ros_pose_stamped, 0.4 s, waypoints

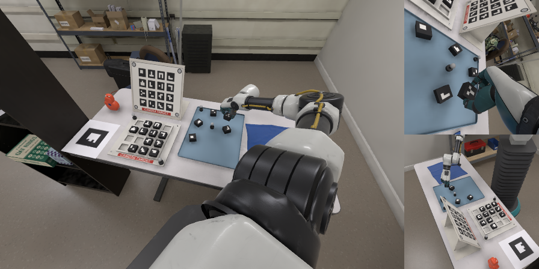R 343 -659 93, -6 -20 -98, 100 4 -7, 21, tips 15 21 124, 14 71 125, 7 44 65, -9 40 58, -21 40 52. Base. Head -50 51. Camera 42 -65 732, 40 -48 -78, -77 -64 0
pose: {position: {x: 0.3428, y: -0.6590, z: 0.0930}, orientation: {x: 0.686, y: 0.720, z: -0.095, w: 0.047}}
gripper: {position: 0.0207}
thumb: {thumb_x: 0.0153, thumb_y: 0.0215, thumb_z: 0.1241}
index: {index_x: 0.0143, index_y: 0.0708, index_z: 0.1250}
middle: {middle_x: 0.0068, middle_y: 0.0435, middle_z: 0.0645}
ring: {ring_x: -0.0094, ring_y: 0.0404, ring_z: 0.0578}
little: {little_x: -0.0212, little_y: 0.0405, little_z: 0.0525}
base: {forward: 0.0000, left: 0.0000, turn_left: 0.000}
head: {pan: -0.874, tilt: 0.891}

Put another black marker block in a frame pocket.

pose: {position: {x: 0.3864, y: -0.5690, z: 0.0976}, orientation: {x: 0.777, y: 0.617, z: -0.129, w: -0.015}}
gripper: {position: 0.0059}
thumb: {thumb_x: 0.0163, thumb_y: 0.0395, thumb_z: 0.1201}
index: {index_x: 0.0168, index_y: 0.0532, index_z: 0.1205}
middle: {middle_x: 0.0068, middle_y: 0.0445, middle_z: 0.0629}
ring: {ring_x: -0.0104, ring_y: 0.0413, ring_z: 0.0570}
little: {little_x: -0.0215, little_y: 0.0422, little_z: 0.0509}
base: {forward: -0.0012, left: 0.0000, turn_left: 0.000}
